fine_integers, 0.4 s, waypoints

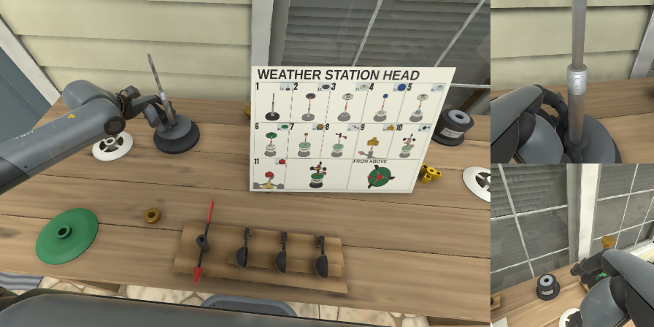R 397 -553 1123, 34 45 -82, 71 -70 -9, 96, tips 17 -13 122, 29 106 123, 6 107 125, -18 107 121. L 586 264 816, 2 -56 -83, -98 -17 10, 12, tips 18 -27 107, 26 -66 109, 6 -45 64, -14 -43 57. Base. Head 5 54. Camera 123 7 1292, 58 5 -81, 9 -100 0
39681,-55254,112277,-25417,-10190,-7300,9600,1688,-1275,12192,2906,10602,12347,560,10706,12459,-1798,10687,12106,58618,26441,81639,20440,-16675,5322,1197,1786,-2696,10714,2569,-6588,10883,560,-4497,6448,-1352,-4258,5706,0,0,0,899,9478

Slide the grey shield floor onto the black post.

39669,-55230,112299,-25511,-10259,-7344,9600,1682,-1267,12195,2905,10594,12350,560,10697,12462,-1797,10676,12109,58644,26435,81054,20456,-16672,5320,0,1801,-2896,10609,2569,-6390,10782,560,-4496,6457,-1338,-4262,5672,-1,0,0,898,9478
